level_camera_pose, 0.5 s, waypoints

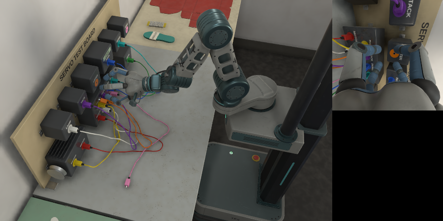R -223 905 894, -94 28 18, -8 -70 71, 51, tips 0 -35 157, 35 0 157, 0 35 157, -35 0 158. Base. Camera 1932, 1 76 65, 100 -1 0
R444726474406528518492430571051t500500500i500500500m500500500r500500500 B500500500

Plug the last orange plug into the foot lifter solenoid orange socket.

R443733473403521510491425566052r499500500
